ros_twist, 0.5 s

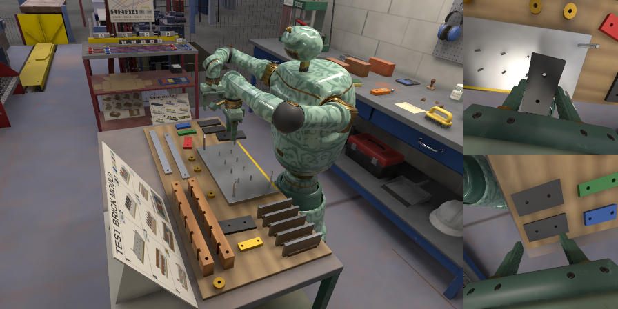R 395 -295 967, -1 -1 -100, 100 -6 -1, 67. L 438 44 1000, 0 0 -100, -10 -99 0, 52. Base. Camera 863 977 1564, -35 -76 -54, -92 39 5

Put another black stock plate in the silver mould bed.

right_twist: {linear: {x: 0.008, y: 0.068, z: -0.027}, angular: {x: 0.00, y: -0.01, z: -1.43}}
right_gripper: {position: 0.067}
left_twist: {linear: {x: 0.009, y: 0.182, z: -0.072}, angular: {x: 0.01, y: -0.01, z: 0.19}}
left_gripper: {position: 0.044}
cmd_vel: {linear: {x: 0.000, y: 0.000}, angular: {z: 0.000}}
